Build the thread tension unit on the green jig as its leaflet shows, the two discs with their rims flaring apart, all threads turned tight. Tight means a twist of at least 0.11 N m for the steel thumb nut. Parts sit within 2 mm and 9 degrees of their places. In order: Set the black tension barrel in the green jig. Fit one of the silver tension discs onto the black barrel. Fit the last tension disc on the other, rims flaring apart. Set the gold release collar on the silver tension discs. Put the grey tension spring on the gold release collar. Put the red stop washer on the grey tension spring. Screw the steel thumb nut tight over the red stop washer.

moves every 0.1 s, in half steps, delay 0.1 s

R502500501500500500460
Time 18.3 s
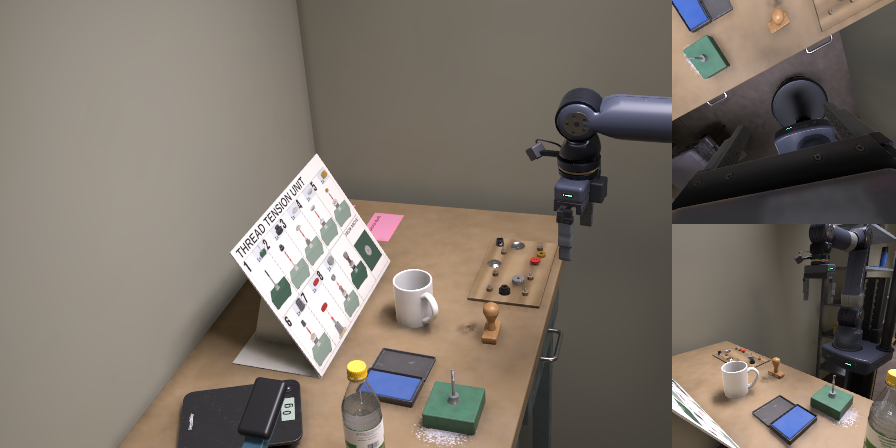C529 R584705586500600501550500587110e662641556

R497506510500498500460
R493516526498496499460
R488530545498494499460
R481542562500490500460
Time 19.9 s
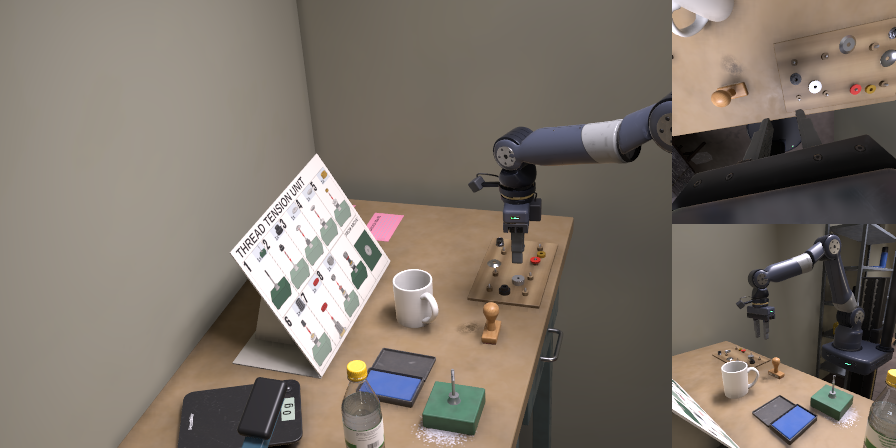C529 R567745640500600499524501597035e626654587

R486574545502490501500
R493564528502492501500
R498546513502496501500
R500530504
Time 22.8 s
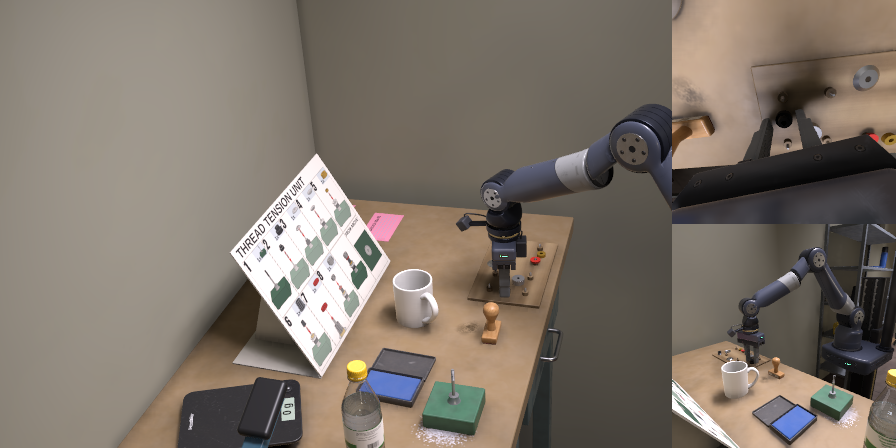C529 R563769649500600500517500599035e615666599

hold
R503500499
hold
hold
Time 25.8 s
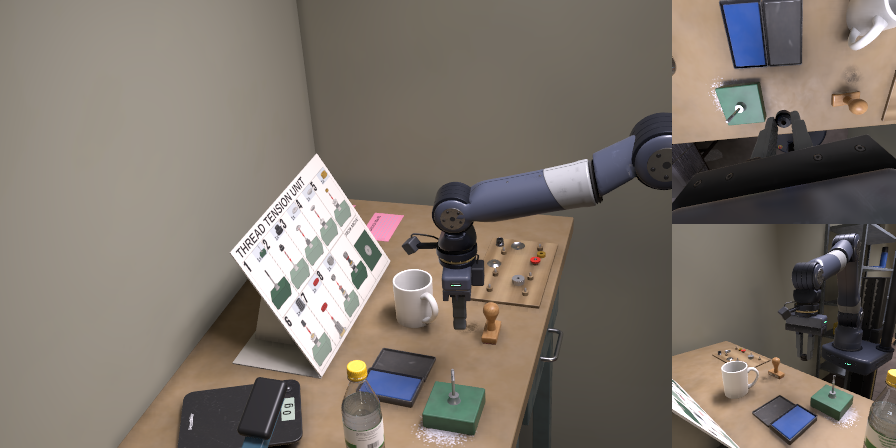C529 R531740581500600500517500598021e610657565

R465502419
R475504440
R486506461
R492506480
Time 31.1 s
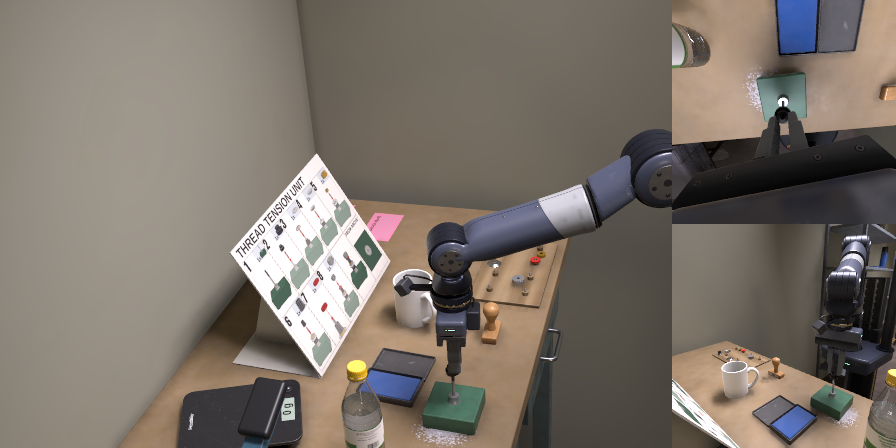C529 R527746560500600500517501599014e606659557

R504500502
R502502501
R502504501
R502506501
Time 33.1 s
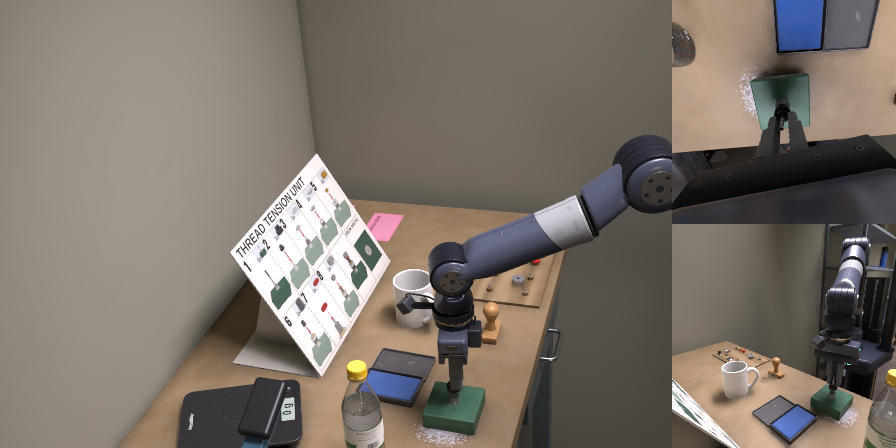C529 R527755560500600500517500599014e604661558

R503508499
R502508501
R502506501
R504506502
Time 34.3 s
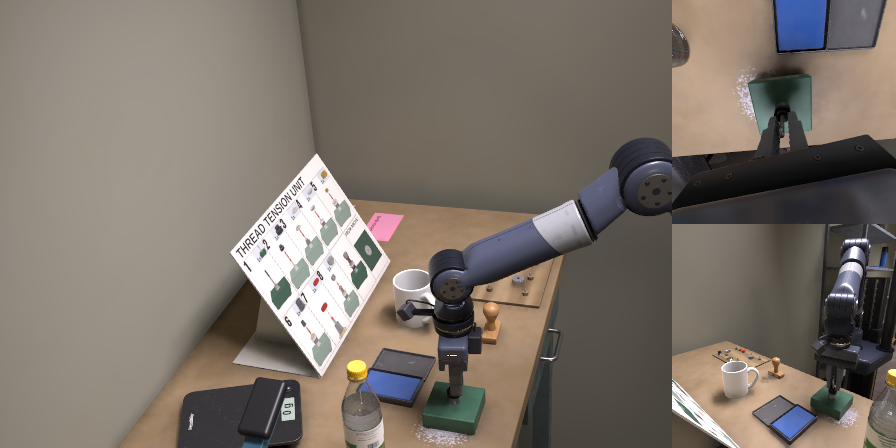C529 R527758560500600500517500599014e602662558

hold
R502498501500500500517
hold
hold
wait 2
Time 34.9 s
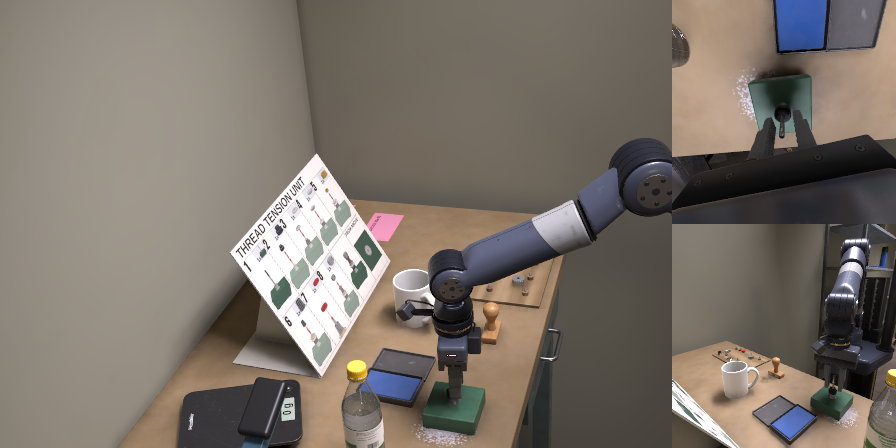C529 R527758560500600500517500599031e602662557

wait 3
R504480502
R504460502500500500511
R505438507
R508426520
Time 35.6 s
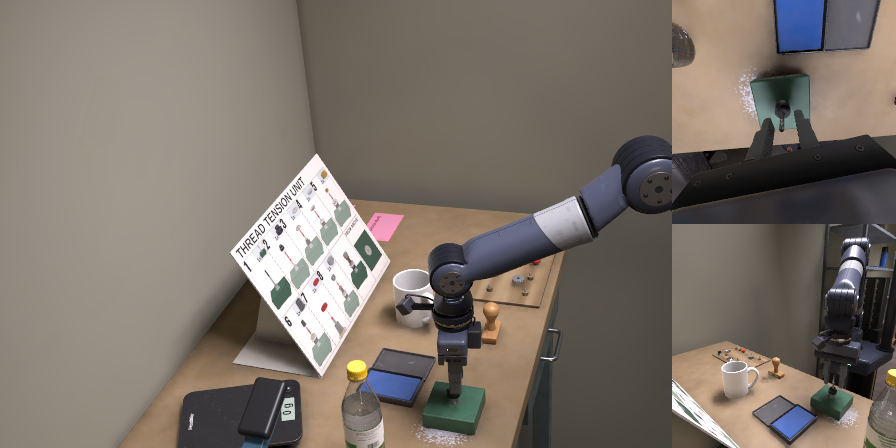C529 R527754560500600500517500599032e604661557

R515442553
R524470584
R530488599
R533496602
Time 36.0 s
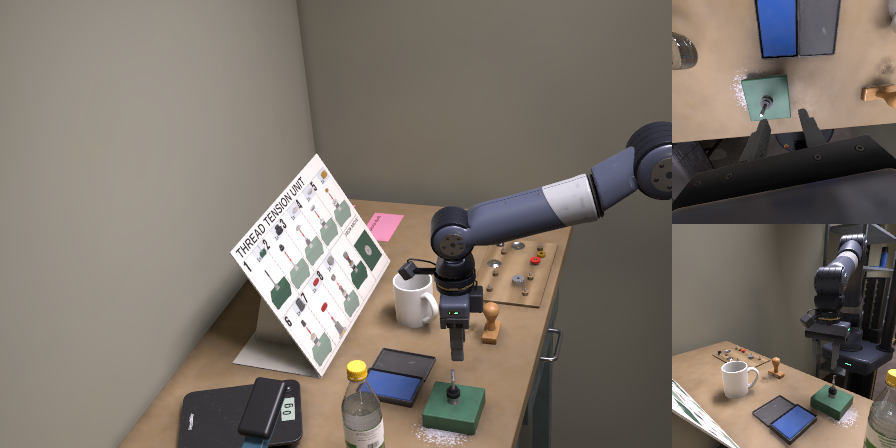C529 R530742571500600500517500599042e609657562

R533500602
R530500603
R529498601
R531498601
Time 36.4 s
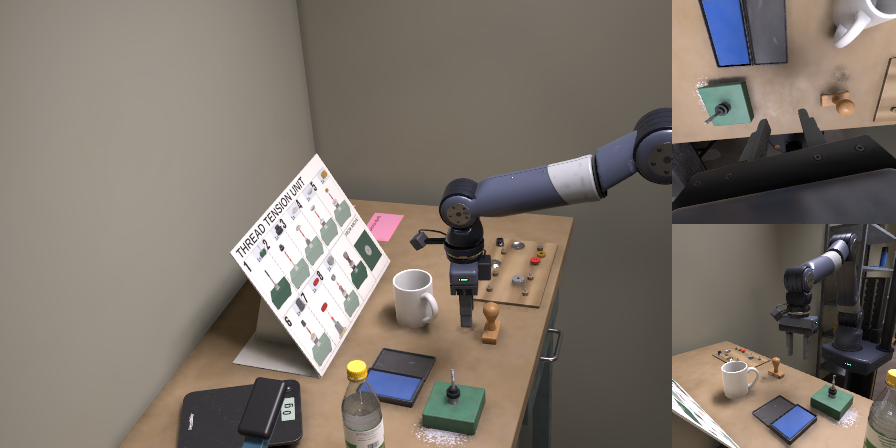C529 R537742593500600499517501599042e613656570

R532500604
R530500603
R529500601
R531498601
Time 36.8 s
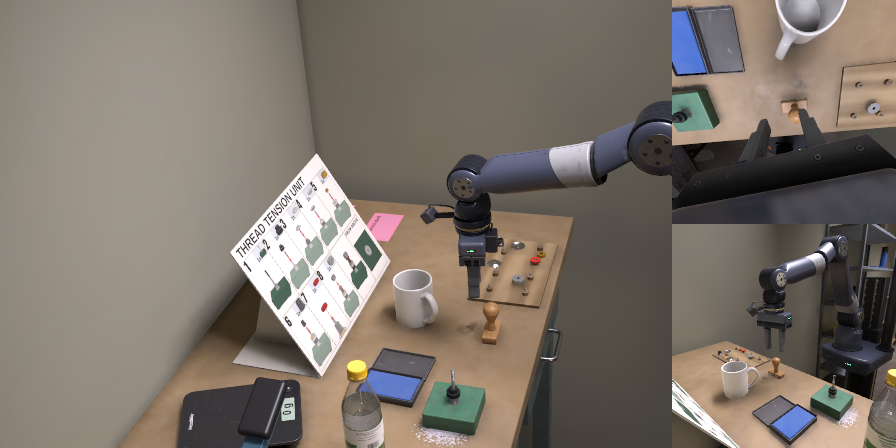C529 R544742615500600499517501599042e614657579

R532500600499500502500
R531500601
R529500601
R530500599
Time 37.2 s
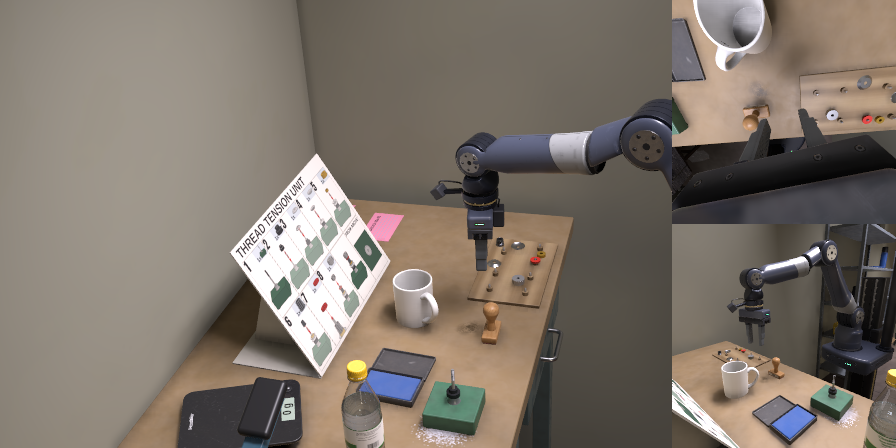C529 R550742638499600499517501599042e615661590

R532500600
R529502601
R530510599
R529524592
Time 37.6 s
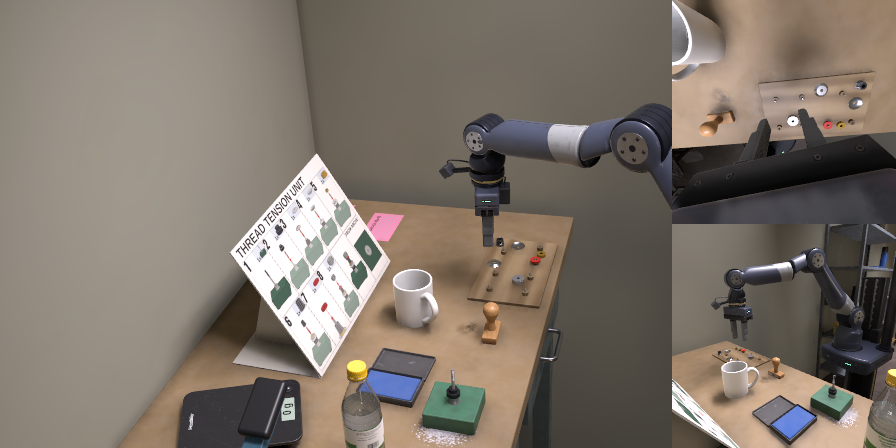C529 R557742660500600499517501599042e615668602

R523550573
R516574548
R509576522
R504562506
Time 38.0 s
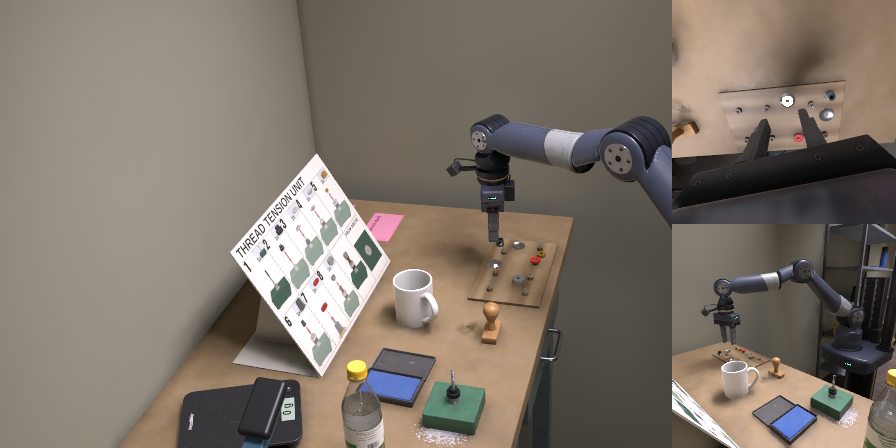C529 R562753676500600499517501599042e614679613

R503542499
R501524498
R501512498
hold
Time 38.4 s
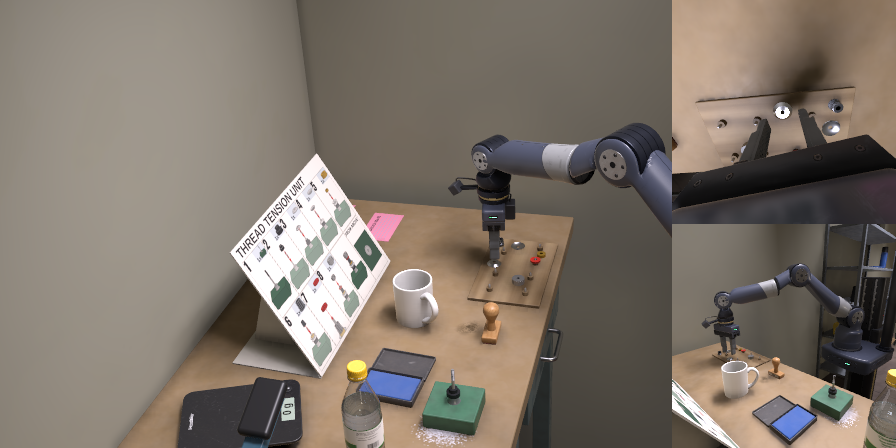C529 R562764677500600499517501599042e613682615

hold
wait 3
R502498496
hold
hold
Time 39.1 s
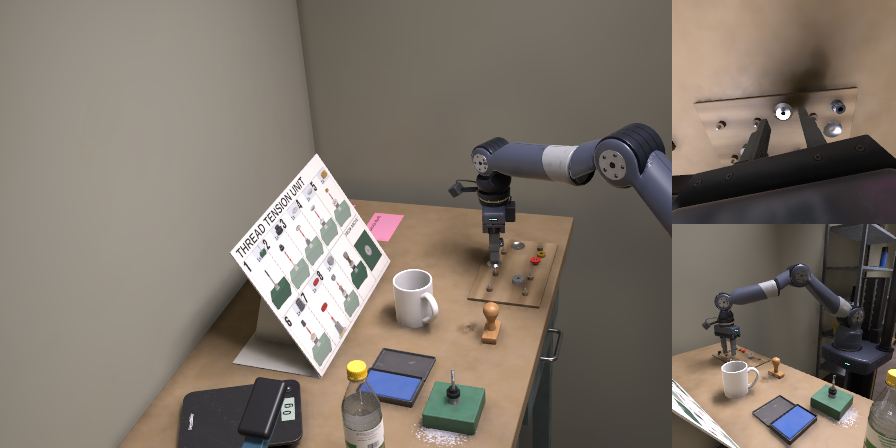C529 R562764677500600499517501599042e613682615

hold
R501500498
R499504497
R499508497503500499500
R501508498
R502508496
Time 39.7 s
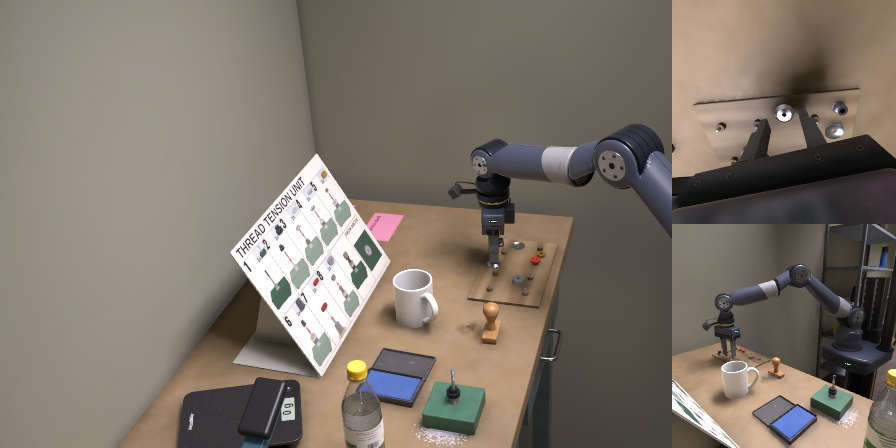C529 R562765677500600500517500599042e612682615

R502510496
R501510498
R500508500
R503508499
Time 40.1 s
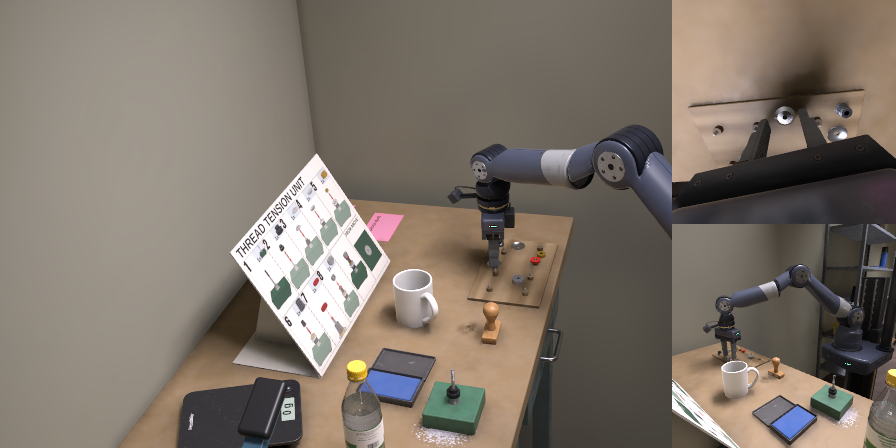C529 R562768677500600500517500599042e612682615

R503506499
R501504498
R501504498
hold
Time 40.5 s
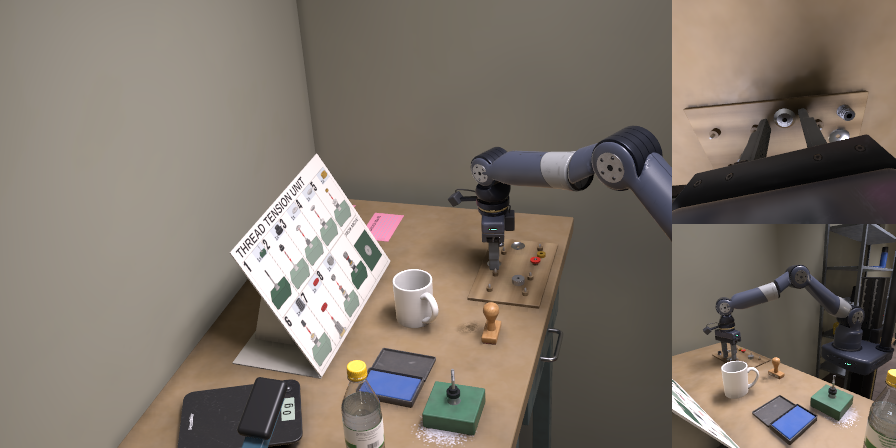C529 R562769677500600500517500599042e612683615

R503502499
hold
R501502498
R501498498
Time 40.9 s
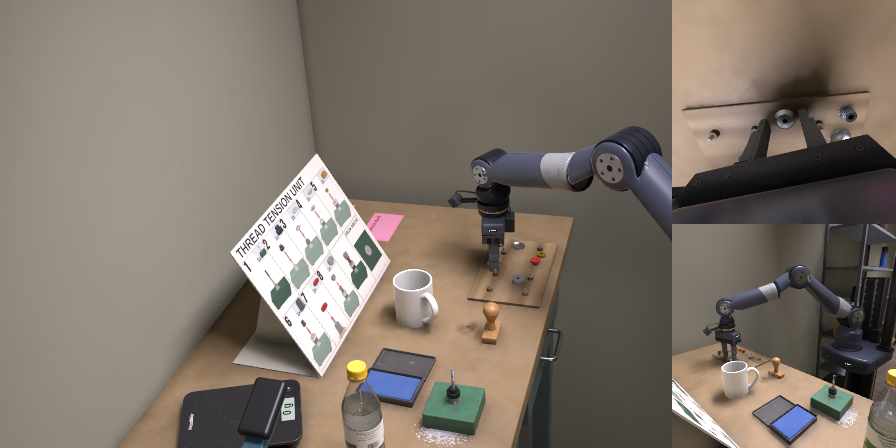C529 R562770677500600500517500599042e612683615

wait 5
R503498499500500500481
hold
hold
hold
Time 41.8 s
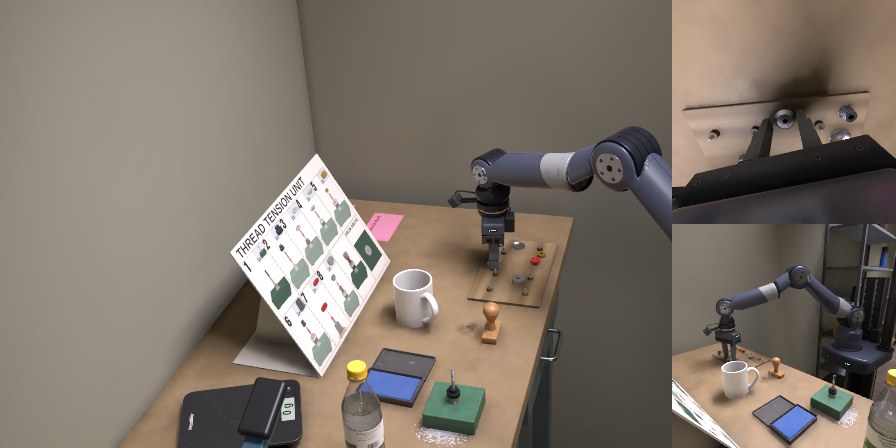C529 R562770677500600500517500599031e612683615

hold
hold
R500498500499500502490
hold
hold
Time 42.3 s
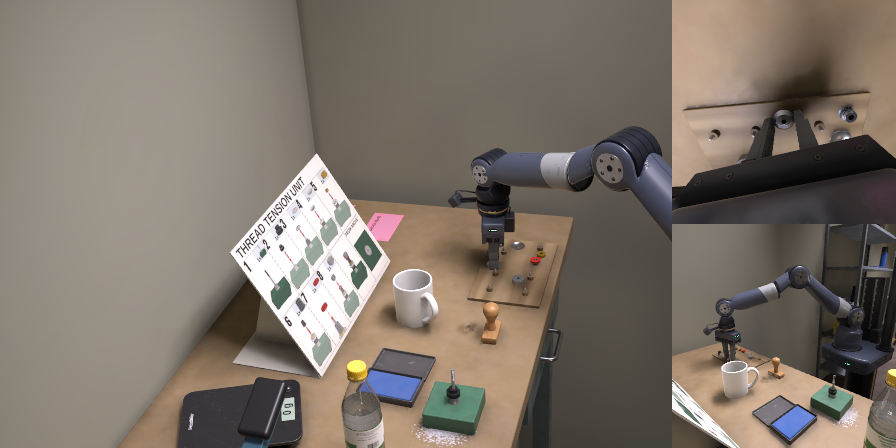C529 R562770677500600500517500599030e612683615

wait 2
R503480499501500498500
R503456499
R501432498
R500418496
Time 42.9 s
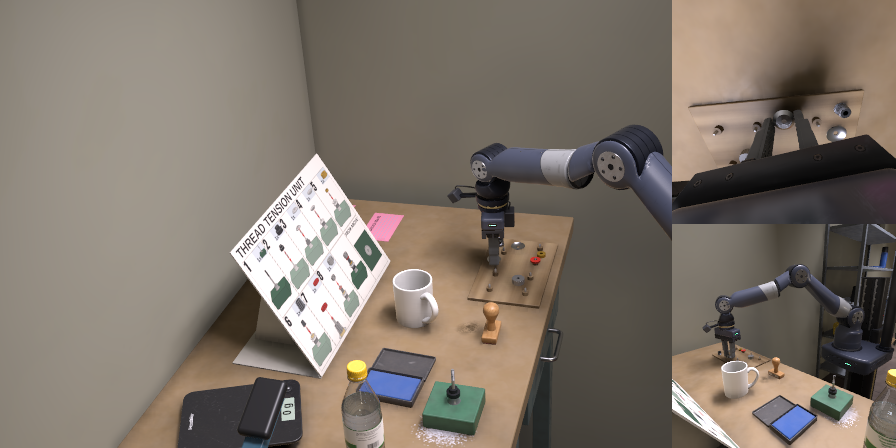C529 R562766677500600500517500599030e612682615

R496404482
R490406463
R480428434
R475460408
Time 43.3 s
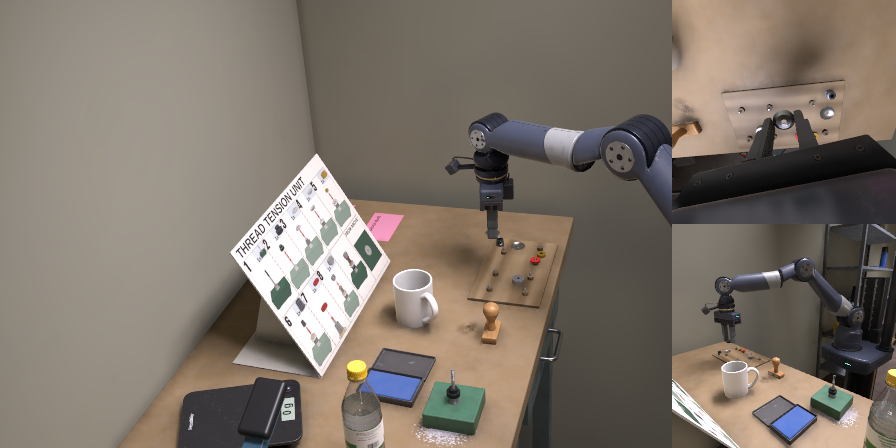C529 R560746673500600500517500598030e614675610

R471482395
R471494395
R470498392
R472498393
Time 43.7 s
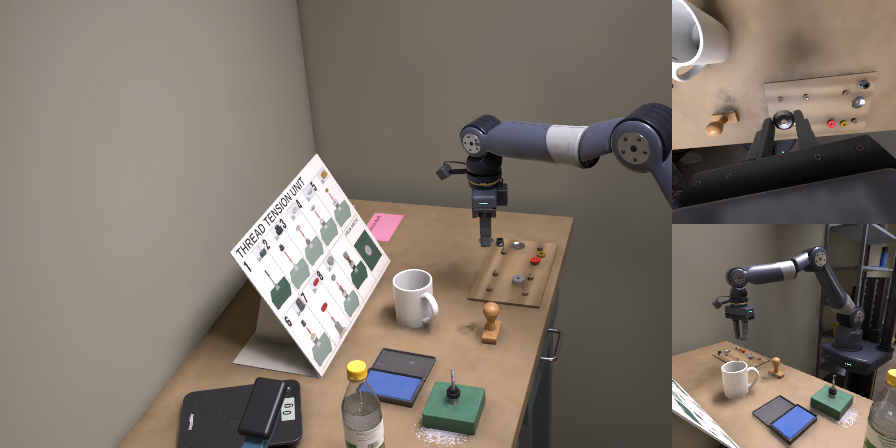C529 R554741651500600501517499599030e615665597

R470498392
R472498393
R470498392
R472498393
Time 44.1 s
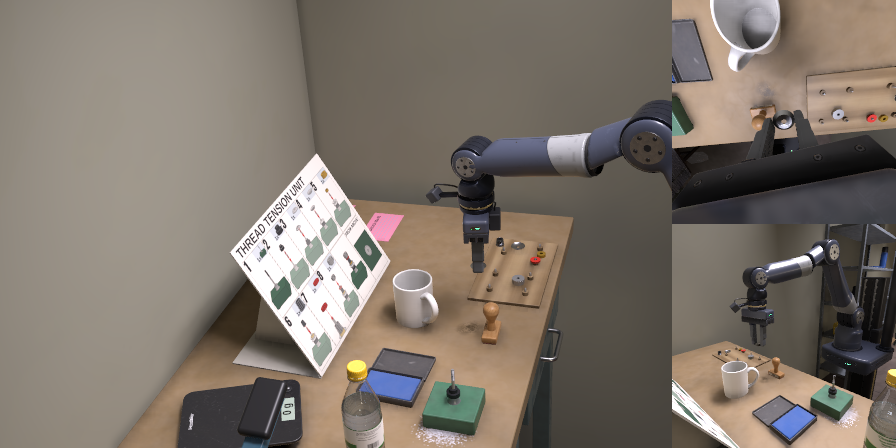C529 R546741628500600501517499599030e614659585

R472498393
R472500393
R471500395
R470498392
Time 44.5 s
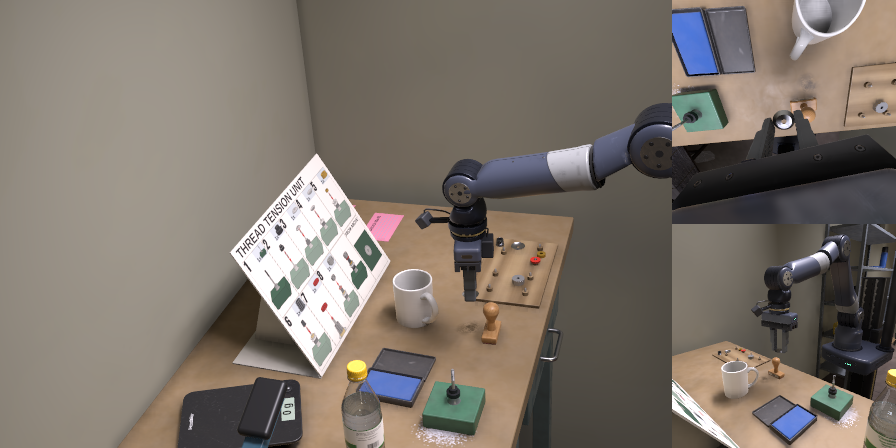C529 R539741605500600501517499598030e613657575

R470498392
R471498395
R471500395
R473502399
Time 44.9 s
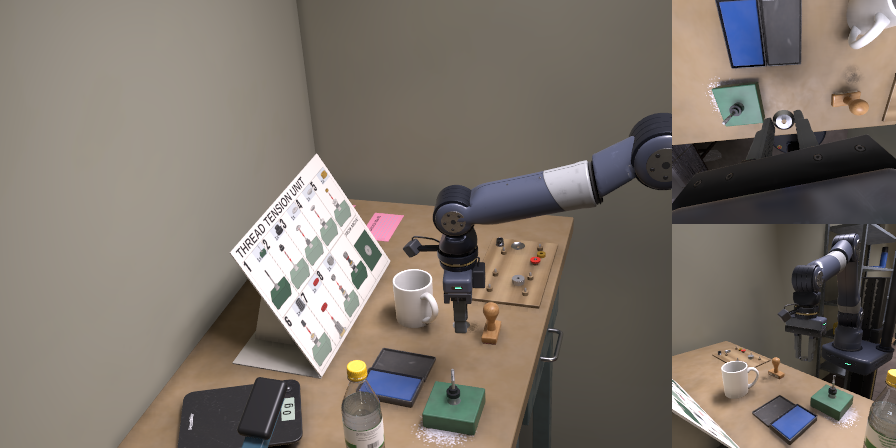C529 R532741581500600500517500598030e610657565

R479506415500500500500
R485510438
R491512461
R496512482
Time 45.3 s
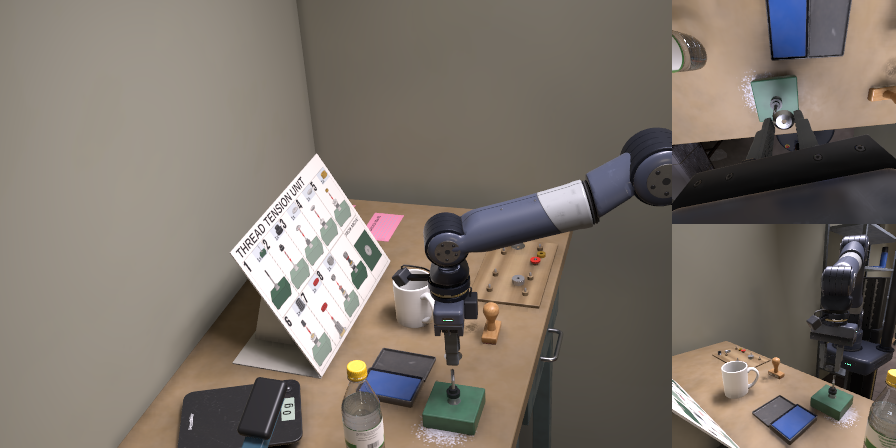C529 R526743562501600501517499598030e606659558

R500508496
hold
hold
hold
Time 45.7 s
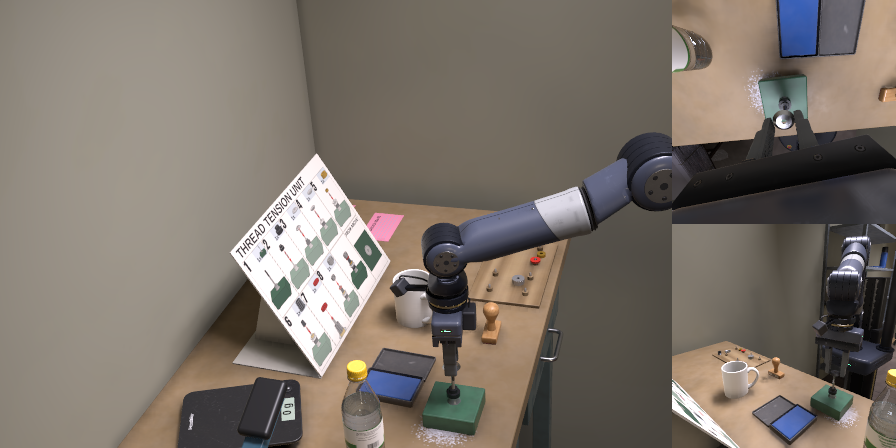C529 R526745560500600500517500599030e605660557

hold
hold
R503498504
R504500505
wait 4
R504502502
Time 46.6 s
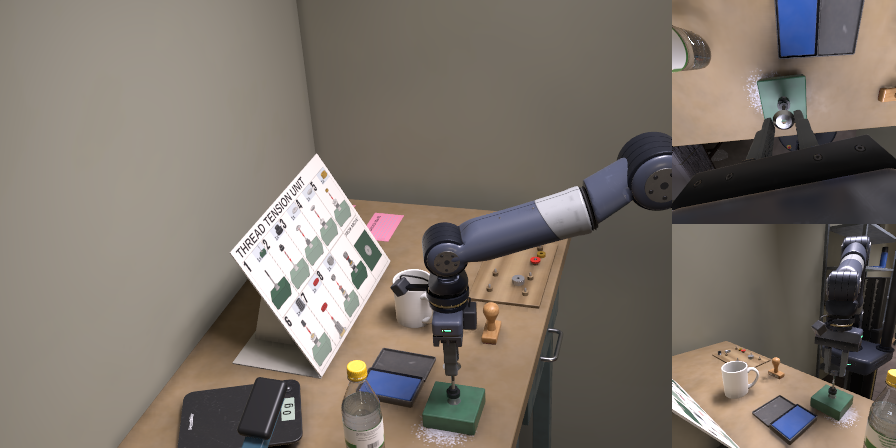C529 R526745560500600500517500599030e605660557

R504506502
R504506502
R502506501
R502508501
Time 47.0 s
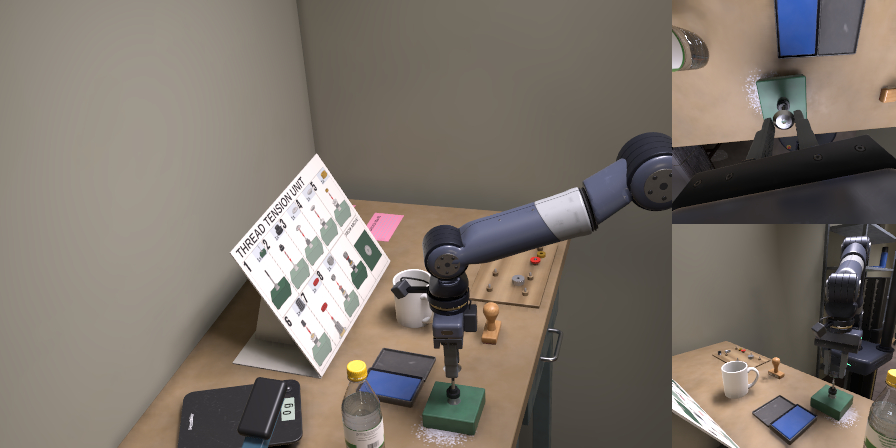C529 R526747560500600500517500599030e605660557

R504508502
R504508502
R504510502
R502508501
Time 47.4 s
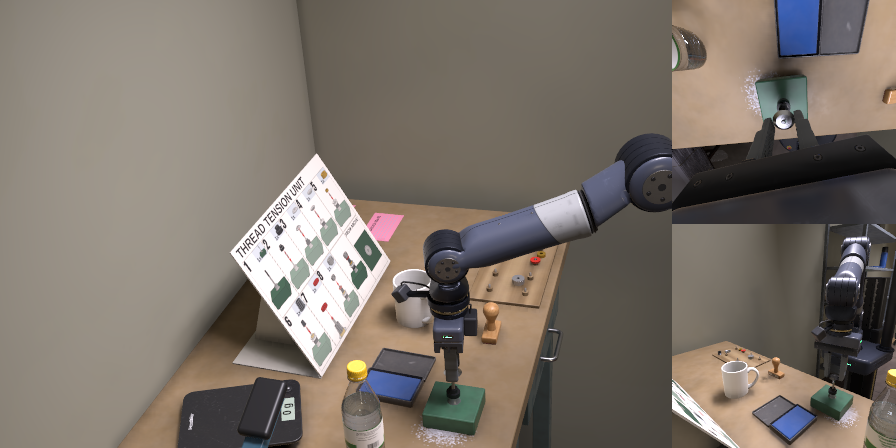C529 R526749560500600500517500599030e604660557

R502508501
R504508502
R504508502
R504510502
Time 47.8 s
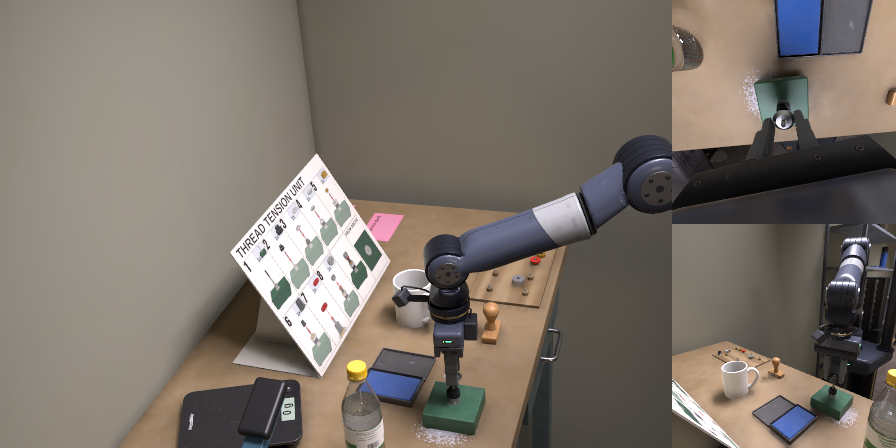C529 R526751560500600500517500599030e604661557

R504510502
R504508502
R502508501
R502510501
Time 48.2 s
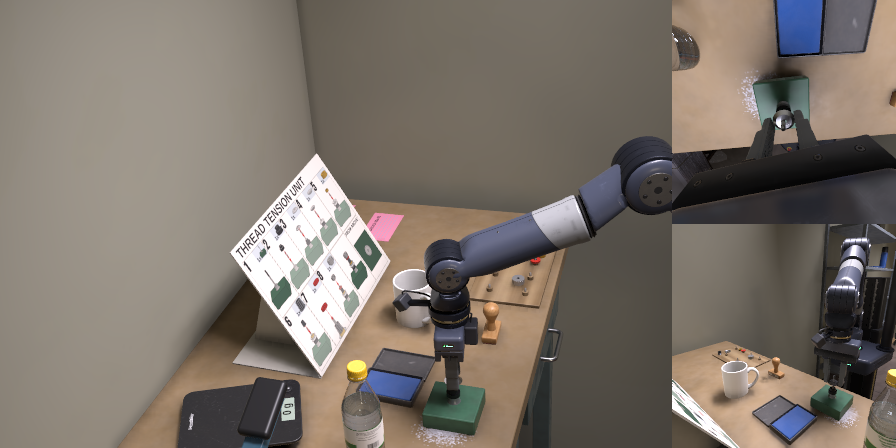C529 R526753560500600500517500599030e603661557

R504510502
R504508502
R504508502
R504508502
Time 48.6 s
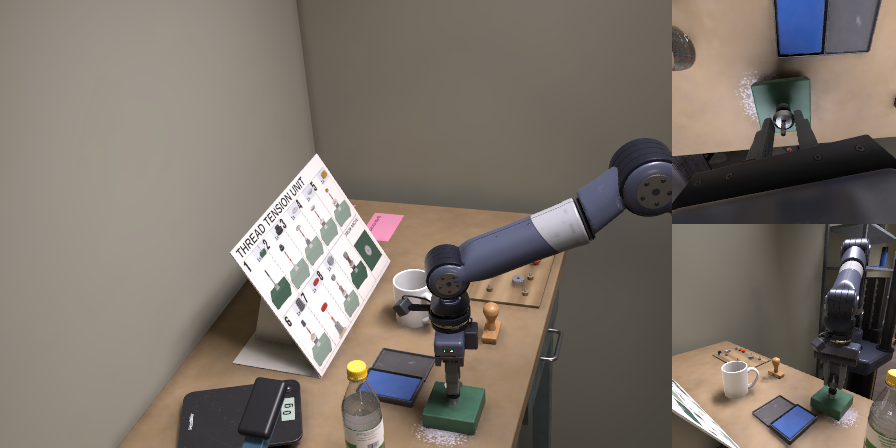C529 R526756560500600500517500599030e602662557

R504506502
R504504502
R504504502
R504504502
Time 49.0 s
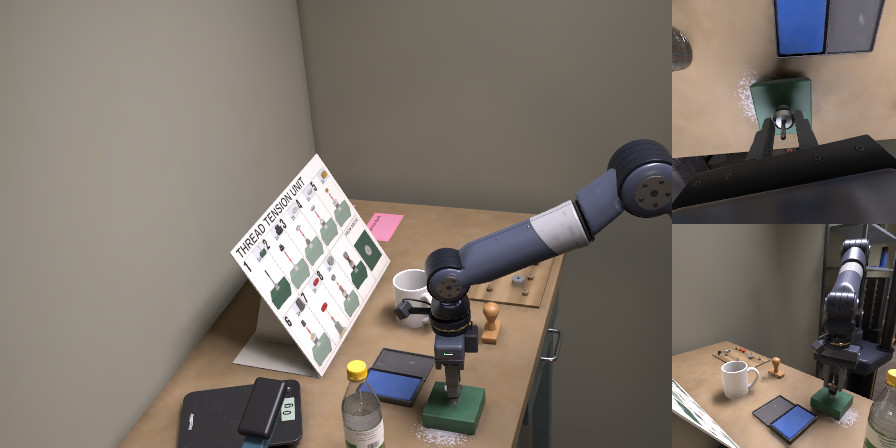C529 R526757560500600500517500599030e602663557

hold
hold
hold
R504498502500500500510
R504498502500500500509
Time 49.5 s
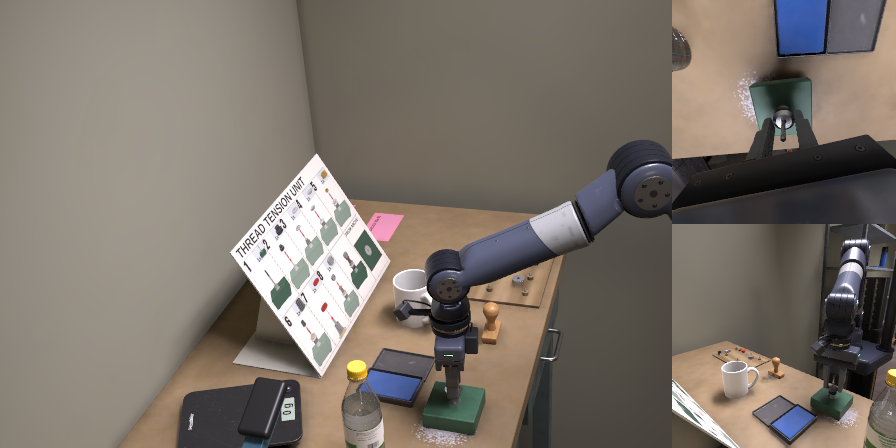C529 R526758560500600500517500599030e602663557

R502498501
hold
hold
hold
R502478501
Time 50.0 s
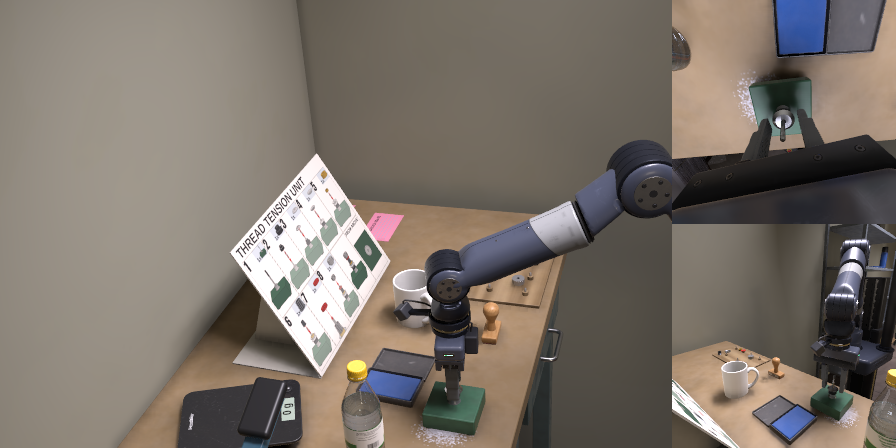C529 R526758560500600500517500599039e602663558

R502456501500500500503
R504434506
R508424515
R521438547
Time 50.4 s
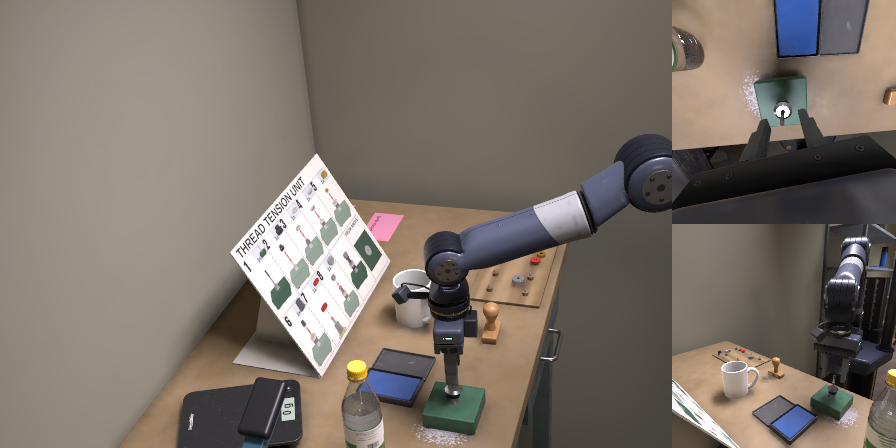C529 R526747561500600500517500599042e604661558

R531466579
R536486595
R538494596
R538498596
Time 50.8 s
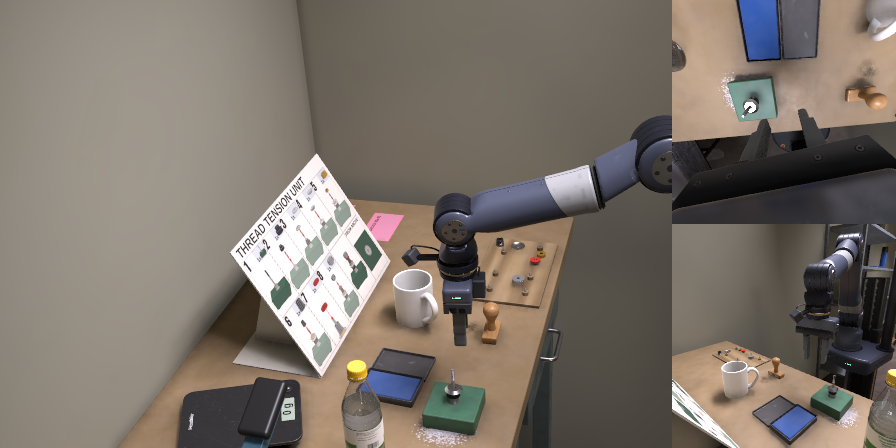C529 R533741578500600500517500599042e611656563

R538500596
R539498599
R539498599
R538498596
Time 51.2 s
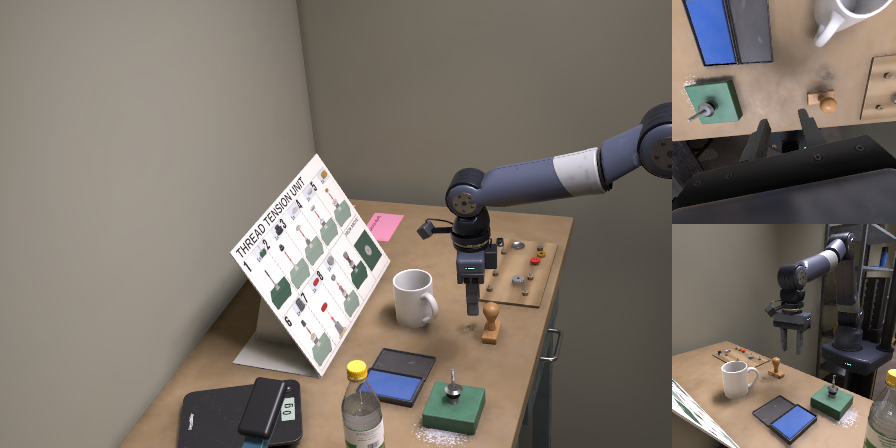C529 R541741599500600500517500599042e615655571

R537498598500500500500
R539498599
R538500596
R539500594
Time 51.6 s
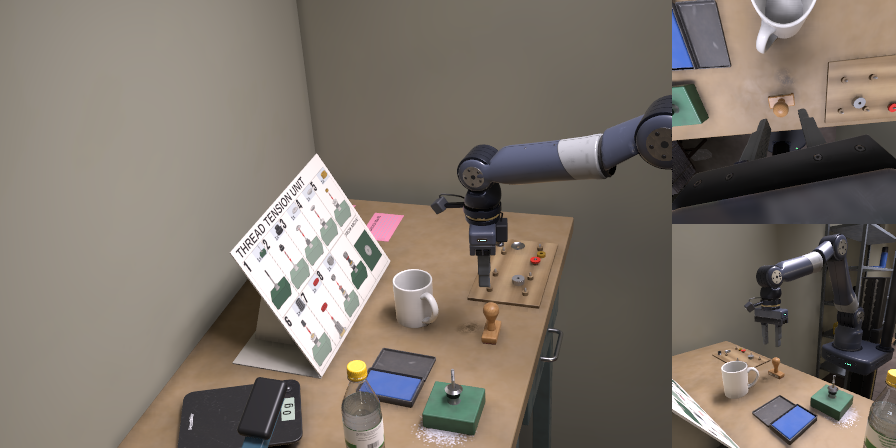C529 R550740621500600500517500599042e618655580

R538498596
R538498596
R538500596
R538500596
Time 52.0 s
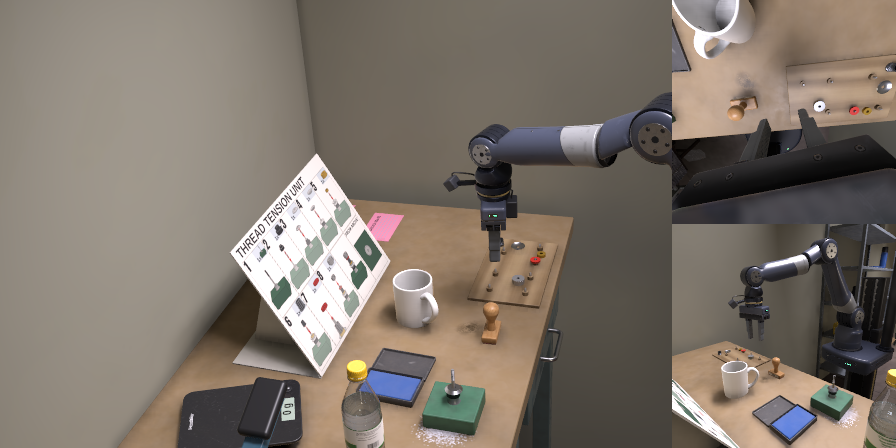C529 R558740642500600500517500599042e619658589

R538498596
R538498596
R536500595
R537500593
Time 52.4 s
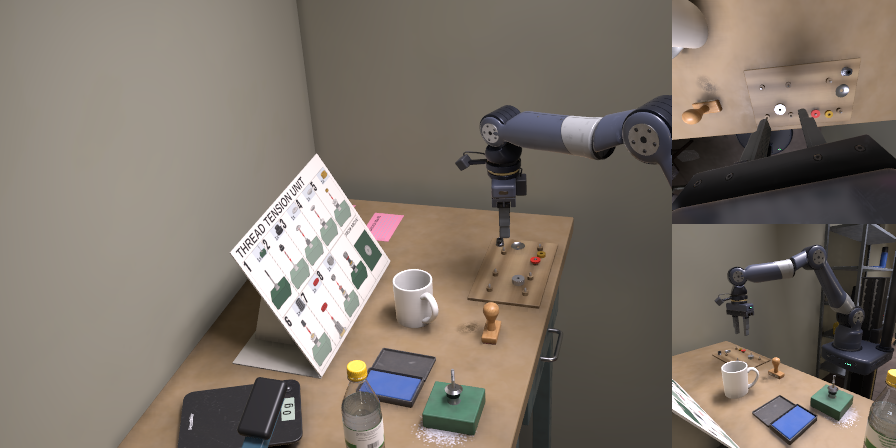C529 R566740663501600500517500599042e620663600

R539502594
R537512593
R534530587
R526558563
